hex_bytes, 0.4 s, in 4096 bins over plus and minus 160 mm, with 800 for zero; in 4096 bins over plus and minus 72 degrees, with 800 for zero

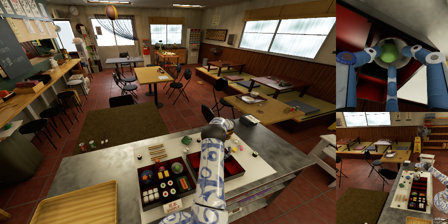R 378 743 598, 3 100 -5, 97 -1 23, 41, tips 0 -29 147, 24 14 146, -25 14 147. Base. Camera 1598, 0 55 84, 100 0 0

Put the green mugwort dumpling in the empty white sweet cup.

78B8097867AC796808C578008448007D57EC8008357E6801800800800
